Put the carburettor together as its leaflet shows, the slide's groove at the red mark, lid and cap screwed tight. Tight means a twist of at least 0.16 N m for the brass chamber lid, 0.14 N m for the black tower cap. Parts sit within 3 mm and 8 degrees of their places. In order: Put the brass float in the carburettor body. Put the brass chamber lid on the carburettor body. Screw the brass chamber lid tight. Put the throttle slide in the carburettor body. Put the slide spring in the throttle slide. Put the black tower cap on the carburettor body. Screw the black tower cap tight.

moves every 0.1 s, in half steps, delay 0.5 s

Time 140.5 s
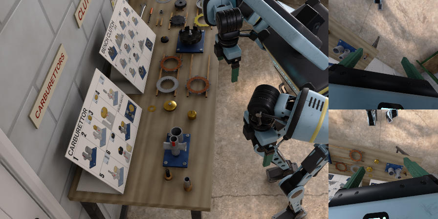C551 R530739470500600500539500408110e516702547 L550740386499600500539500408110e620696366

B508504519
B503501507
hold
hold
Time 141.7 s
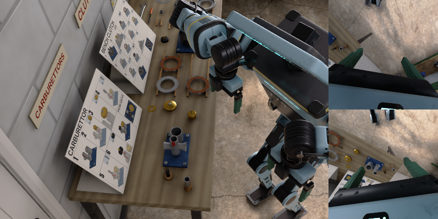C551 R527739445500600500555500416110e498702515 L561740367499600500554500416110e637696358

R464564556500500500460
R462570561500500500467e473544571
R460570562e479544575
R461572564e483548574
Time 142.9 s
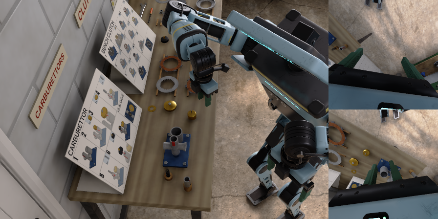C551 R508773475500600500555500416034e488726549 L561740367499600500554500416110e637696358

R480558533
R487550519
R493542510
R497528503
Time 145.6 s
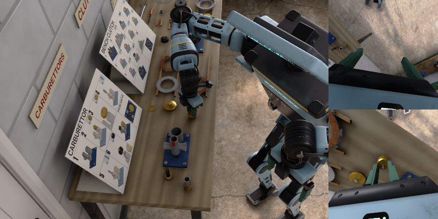C551 R497813493500600500555500416004e493748570 L561740367499600500554500416110e637696358

R498478496e499484498
R496456491
R489436474
R478426455
R468426438
R465434426
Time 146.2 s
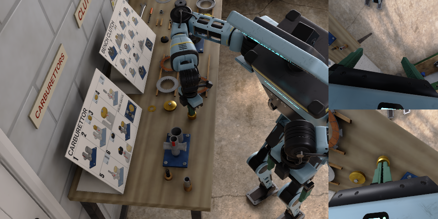C551 R497812493500600500555500416003e493747570 L561740367499600500554500416110e637696358

R463442422e477458420
R460446421
R461456423
R466470430
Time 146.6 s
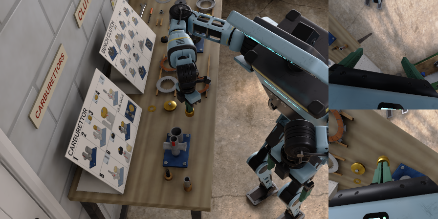C551 R492796484500600500555500416003e489740561 L561739367499600500554500416110e637696358

R475496450
R485518472
R493522490
R499514498
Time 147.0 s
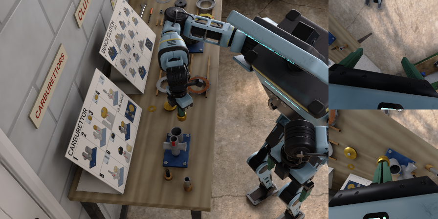C551 R485785469500600500555500416003e485733544 L561740367499600500554500416110e637696358

hold
R500504500
hold
hold
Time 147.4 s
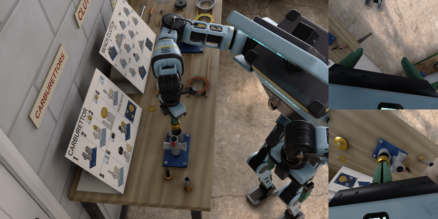C551 R481785459500600500555500416003e483733536 L561740367499600500554500416110e637696358

hold
R502512499
R504524500
R503530501
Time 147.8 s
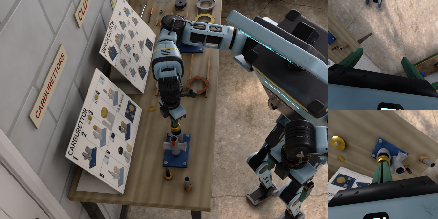C551 R481786459500600500555500416003e483734537 L561740367499600500554500416110e637696358

R500530500
R500532500e498506496
R500530500
R500528500
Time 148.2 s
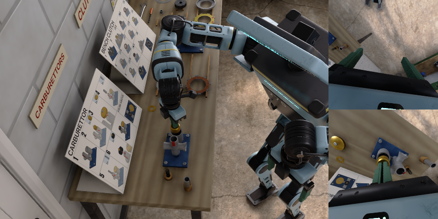C551 R481789459500600500555500416003e483735536 L561740367499600500554500416110e637696358

R500530500
R500530500
R500526500
R501516502
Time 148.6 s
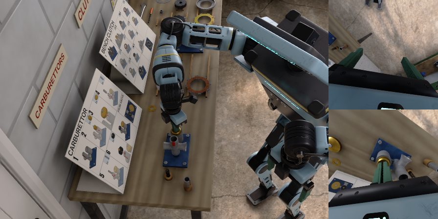C551 R481796459500600500555500416003e483737536 L561740367499600500554500416110e637696358

hold
R500502500
hold
R500502500502500499510
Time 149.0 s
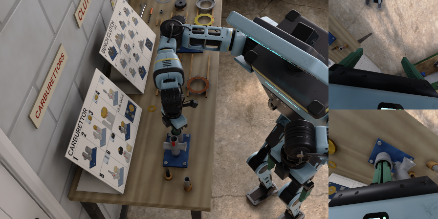C551 R481802459500600500555500416003e482740536 L561740367499600500554500416110e637696358

R500502500500500500508
R500502500500500500500
hold
hold
hold
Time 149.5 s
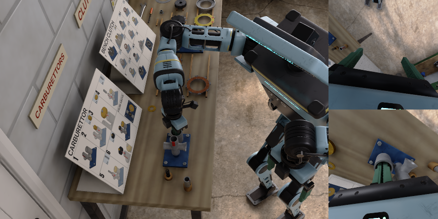C551 R481803459500600500555500416011e482740536 L561740367499600500554500416110e637696358

R500478500
R500456504
R494450531500496500500
R489460564500492500500
R487482589500492500500e520498588
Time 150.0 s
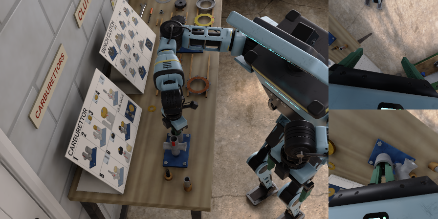C551 R481803459500600500555500416011e482740536 L561740367499600500554500416110e637696358

R486506601500490500525e526508596
R485518603500490500500
R486522601502490499500
R486526601502490499500
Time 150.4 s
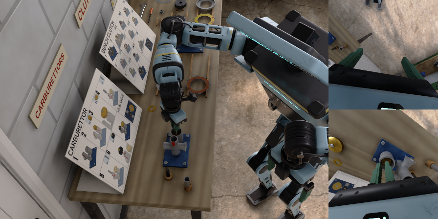C551 R480794466500600500557500418011e484738544 L561740367499600500554500416110e637696358

R487528598500490500500
R488532585500492500500
R490536566502494499500
R495540542502496499500
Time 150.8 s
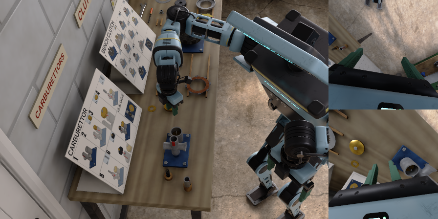C551 R477796488500600499563500423036e491742564 L561740367499600500554500416110e637696358

R496538521501498502500
R500528509
R499514503
R500506500
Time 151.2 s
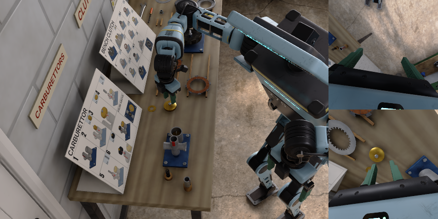C551 R474804508500600499568499427036e500748579 L561739367499600500554500416110e637696358

hold
hold
hold
R500500500
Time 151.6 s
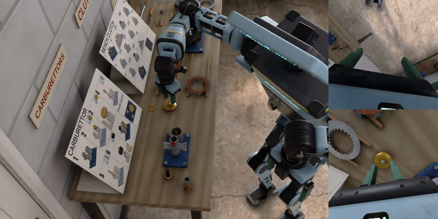C551 R474810509500600500569500427036e502750582 L561740367499600500554500416110e637696358

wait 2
R497512499
R497524499
R497528499
R498526501
R498516501500498500500
hold
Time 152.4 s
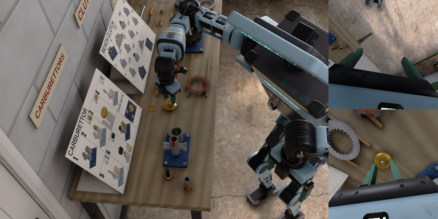C551 R473811509499600500569500427036e502750581 L561740367499600500554500416110e637696358

hold
R499498498500500500464
hold
R500500500
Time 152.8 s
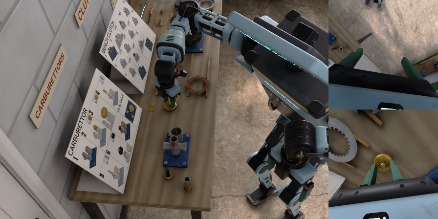C551 R473816509500600500569500427036e501751581 L561740367499600500554500416110e637696358

hold
hold
hold
hold
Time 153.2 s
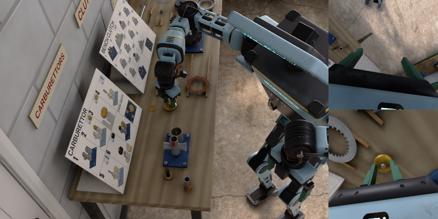C551 R473816509500600500569500428026e501751581 L561740367499600500554500416110e637696358

hold
R502480495
R502458486
R505440463500496500500e480476476
R510430439500494500500e467466456
R510432421500492500500e458462440
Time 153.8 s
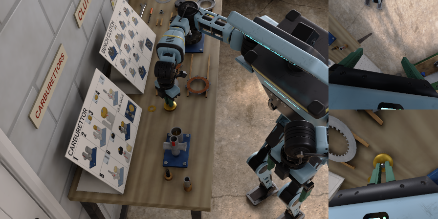C551 R473816509500600500569500428013e501751581 L561740367499600500554500416110e637696358

R513440411499490498500
R514442408500490500500
R514444408498492501500
R514448410500490500500
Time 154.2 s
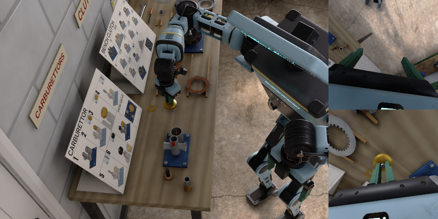C551 R474804502499600500571500430013e497746576 L561739367499600500554500416110e637696358

R514448408500490500500
R513458413500490500500e483468418
R512472420498492501500e489474426
R509498443498494501500e493488450
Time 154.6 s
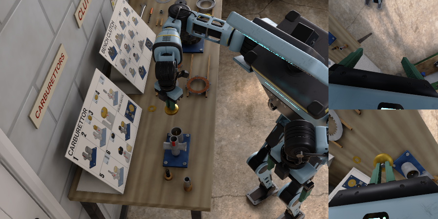C551 R478789480500600500576500435013e489739559 L561739367499600500554500416110e637696358

R506520469
R501522488
R498512496
R500506500
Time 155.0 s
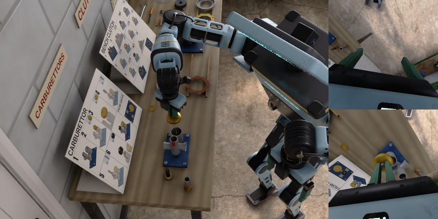C551 R480782463500600500580500440013e484732540 L561740367499600500554500416110e637696358

hold
R500502500
hold
hold
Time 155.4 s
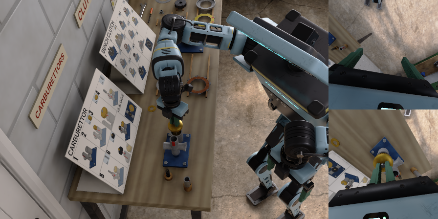C551 R481785459500600500581500441013e484733536 L561740367499600500554500416110e637696358

hold
hold
R501508502500494500500
R501518502500488500500
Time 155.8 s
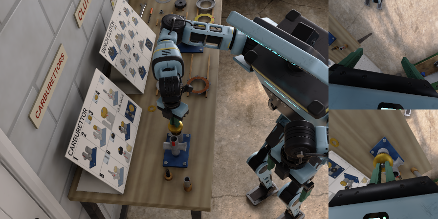C551 R481786459500600500581500441013e483733536 L561740367499600500554500416110e637696358

R501526502500486500500
R500528500500484500500
R500524500500486500500
R500516500500488500500
R500510500500482500500
R500506500500472500500
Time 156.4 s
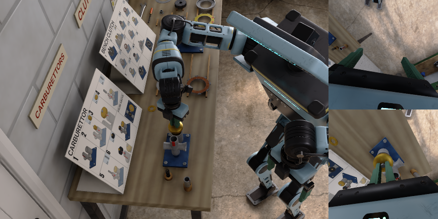C551 R481789459500600500585500447013e483735537 L561740367499600500554500416110e637696358

R500504500500468500500
R500504500500470500500
R500502500500470500500
R500502500500472500500
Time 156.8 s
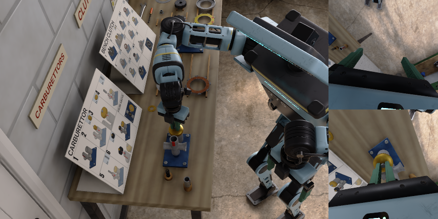C551 R481793459500600500591500458013e483737537 L561740367499600500554500416110e637696358

R500502500500482500500
R500500500
hold
hold
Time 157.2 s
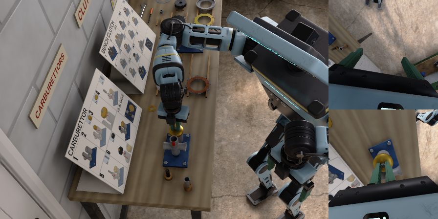C551 R481794459500600499598500480013e482738537 L561740367499600500554500416110e637696358

R500502500
R500506500500504500500
R500506500500528500500e501492497
R500502500500556500500
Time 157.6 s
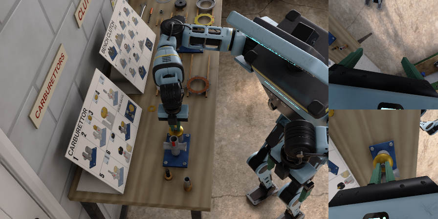C551 R481794459500600499599500488013e482739537 L561740367499600500554500416110e637696358

R500502500500582500500
R500502500500600500500
R501502502500608500500e502488499
R500502500500610500500
R500502500500610500500
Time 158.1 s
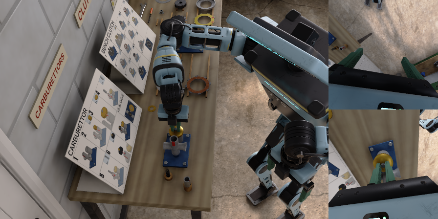C551 R481795459500600499595500467013e483738537 L561740367499600500554500416110e637696358

R500502500500610500500
R500502500500610500500e500490500
R500502500500610500500
R500502500500610500500e501490502
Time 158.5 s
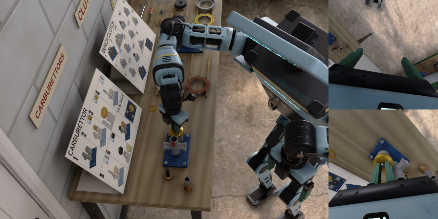C551 R481795459500600499552500415013e483736536 L561740367499600500554500416110e637696358

R500502500498610501500
R500502500498612501500e504490500
R500502500500610500500
R500502500500610500500e503490501
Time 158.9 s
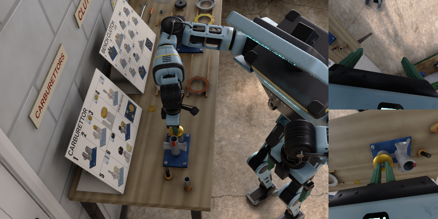C551 R481795459500600500472500404013e483735536 L561739367499600500554500416110e637696358

R500502500498610501500
R500502500500610500500e503488497
R500502500500610500500
R499502498500610500500
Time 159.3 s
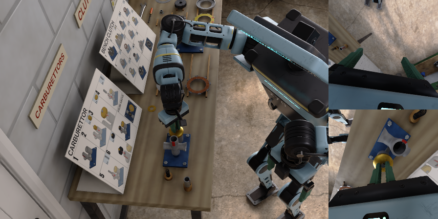C551 R481795459500600500410499457013e484733536 L561740367500600500554500416110e637696358

R499502498500610500500e503488497
R500502500498612501500
R500502500498610501500e504488498
R500502500500610500500
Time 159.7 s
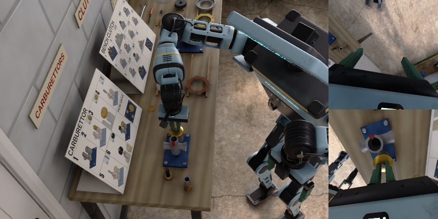C551 R481795459500600500412500547013e484730536 L561739367499600500554500416110e637696358

R500502500499610498500e505484496
R500502500499610498500
R500502500500610500500
R500502500500610500500
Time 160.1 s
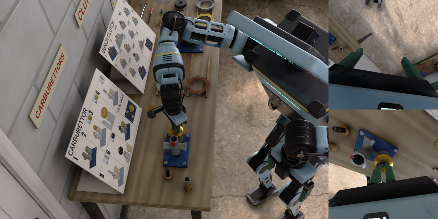C551 R481795459499600499476500597013e485728535 L561740367499600500554500416110e637696358

R500502500500608500500e505486496
R500502500500592500500
R500502500500570500500
R500502500500540500500e504490498
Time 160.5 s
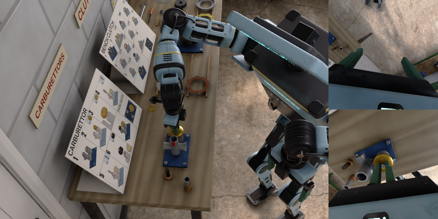C551 R481795459500600499556501583013e486725535 L561740367499600500554500416110e637696358

hold
hold
R500500500500500500500
hold
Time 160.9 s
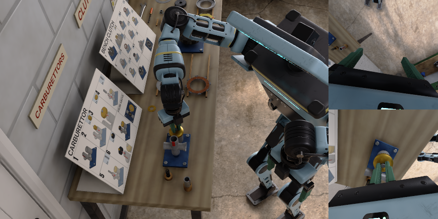C551 R481795459500600500594501534013e487722534 L561740367499600500554500416110e637696358

hold
hold
R500500500500500500511
hold
hold
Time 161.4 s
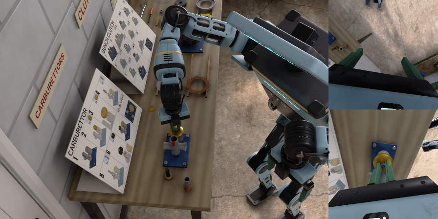C551 R481795459500600500597500522013e487721534 L561740367499600500554500416110e637696358

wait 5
R500500500500498500500
R500498500500476500500
R500496500500448500500
R501498502500422500500
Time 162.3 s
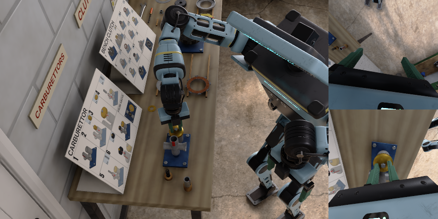C551 R481795459500600500597500522024e487721534 L561740367499600500554500416110e637696358

R501500502500402500500
R500500500500392500500e496512502
R499500498500390500500
R500500500500390500500
R498500501500390500500
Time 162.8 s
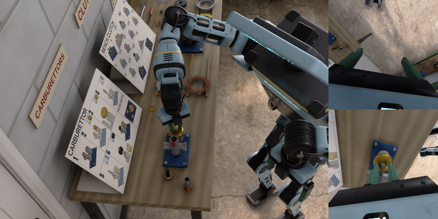C551 R481795459500600499583501555024e486723535 L561740367499600500554500416110e637696358

R500500500500390500500e496512502
R500500500501388502500
R500500500501388502500
R500502500500390500500e497510499
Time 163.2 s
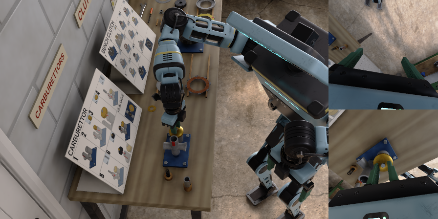C551 R481795459500600499516501599024e485727535 L561740367499600500554500416110e637696358

R500500500500390500500
R500500500500390500500
R500500500500390500500e497510499
R500500500500390500500
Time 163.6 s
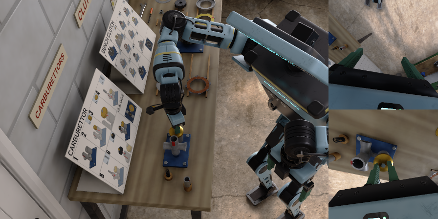C551 R481795459499600500445500584024e484730536 L561739367499600500554500416110e637696358

R500500500500390500500
R500502500500390500500e499506503
R500500500500390500500
R500500500500390500500
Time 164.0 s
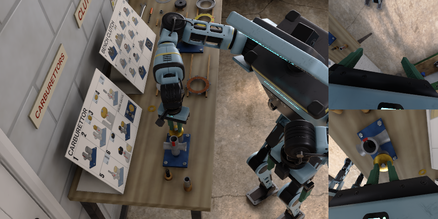C551 R481795459500600499400500505024e484732536 L561739367499600500554500416110e637696358

R500500500500390500500
R500500500500390500500e497506499
R500500500501388502500
R500500500501388502500
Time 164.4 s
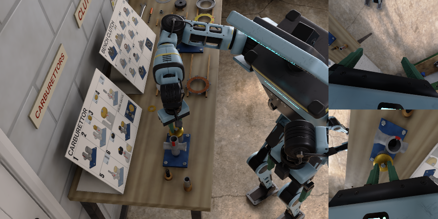C551 R481795459500600499429499429024e483733536 L561740367499600500554500416110e637696358

R500500500502390499500
R500500500502390499500e499502498
R500500500500390500500
R500500500500392500500
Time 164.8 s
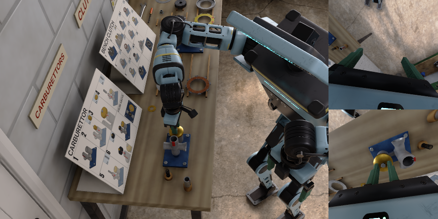C551 R481795459500600499505499400024e483736537 L561740367499600500554500416110e637696358

R500504500500408500500
R500504500500430500500
R500504500500458500500
R500500500500482500476
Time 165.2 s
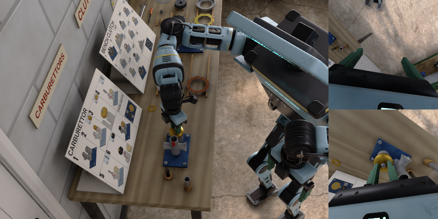C551 R481795459500600499578500437024e483737537 L561739367499600500554500416110e637696358

R500500500500494500500e501492497
hold
hold
R500500500500502500500
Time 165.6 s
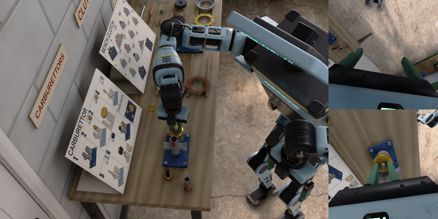C551 R481795459500600499599500486024e482740537 L561740367499600500554500416110e637696358

R500500500500522500500
R500500500500550500500
R500500500500578500500
R500502500500598500500e501492497
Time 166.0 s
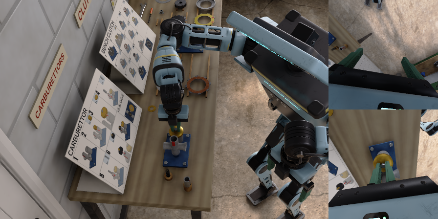C551 R481795459500600499599500489013e482739537 L561740367499600500554500416110e637696358

R500502500500608500500
R500502500500610500500
R500502500500610500500e502488499
R500502500500610500500
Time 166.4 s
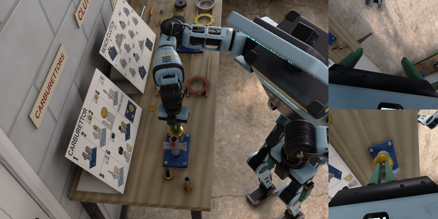C551 R481795459500600499593500464012e482739537 L561740367499600500554500416110e637696358

R500502500500612500500
R500502500500610500500
R500502500500610500500e501492502
R500502500500610500500
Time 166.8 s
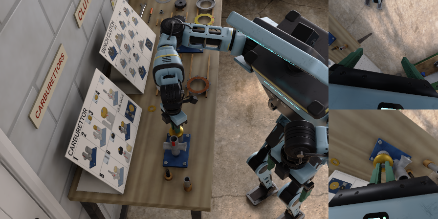C551 R481795459500600499528500404013e483737536 L561739367499600500554500416110e637696358

R500502500500610500500e503486501 Le498500501
R500502500500610500500
R500502500500612500500
R500502500498612501500e503490501
